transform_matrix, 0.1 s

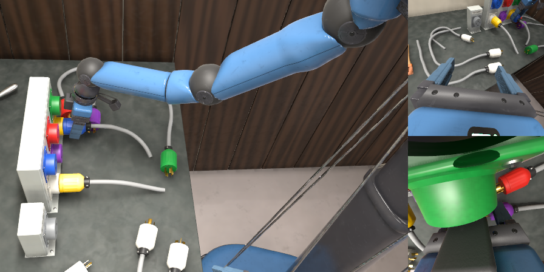R 565 -548 874, 25 -5 -97, -21 -98 0, 68. L 387 54 990, 61 -61 -50, -74 -67 -7, 94. Base. Camera 635 278 1909, -33 -53 -78, -93 34 16
right matrix: 0.946 -0.211 0.248 0.565 -0.205 -0.978 -0.051 -0.548 0.253 -0.003 -0.968 0.874; gripper: 0.068
left matrix: 0.293 -0.737 0.609 0.387 -0.413 -0.672 -0.615 0.054 0.862 -0.071 -0.501 0.990; gripper: 0.094
base: 0.000 0.000 0.000

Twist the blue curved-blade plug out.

right matrix: 0.945 -0.212 0.251 0.566 -0.205 -0.977 -0.054 -0.547 0.257 0.000 -0.967 0.872
left matrix: 0.293 -0.737 0.609 0.386 -0.412 -0.672 -0.615 0.055 0.863 -0.071 -0.501 0.990
